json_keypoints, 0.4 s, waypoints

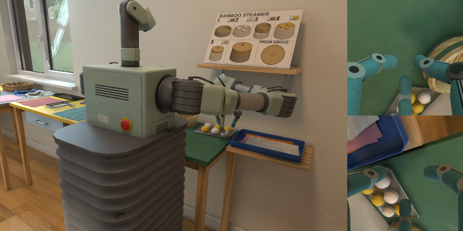R 512 -178 107, 34 0 -94, -55 81 -20, 56, tips 0 -36 146, 31 18 147, -31 18 147. L 507 176 109, 27 0 -96, 54 83 15, 25, tips 0 20 147, 18 -10 146, -18 -10 146. Base. Camera -589 -554 484, 82 51 -28, 54 -84 3
{"right": {"points": [470.6, -177.9, 219.7, 532.4, -209.1, 114.6, 491.1, -147.6, 99.3], "thumb": [0.0, -35.8, 146.3], "index": [31.0, 18.0, 146.7], "middle": [-31.0, 18.0, 146.6]}, "left": {"points": [474.5, 176.3, 224.7, 519.7, 194.6, 112.8, 495.2, 157.5, 105.9], "thumb": [0.0, 20.2, 146.8], "index": [17.9, -10.0, 146.1], "middle": [-17.9, -10.3, 146.2]}, "base": [0.0, 0.0, 0.000]}

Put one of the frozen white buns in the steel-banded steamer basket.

{"right": {"points": [470.7, -184.0, 218.3, 532.5, -214.7, 113.1, 491.0, -152.7, 98.1], "thumb": [0.0, -35.2, 146.1], "index": [31.6, 18.1, 146.9], "middle": [-30.7, 17.6, 146.1]}, "left": {"points": [474.7, 170.3, 225.7, 519.9, 189.4, 113.9, 495.4, 152.2, 106.7], "thumb": [0.0, 21.0, 146.0], "index": [18.3, -10.1, 146.1], "middle": [-17.8, -10.4, 146.2]}, "base": [3.0, 22.1, 0.000]}
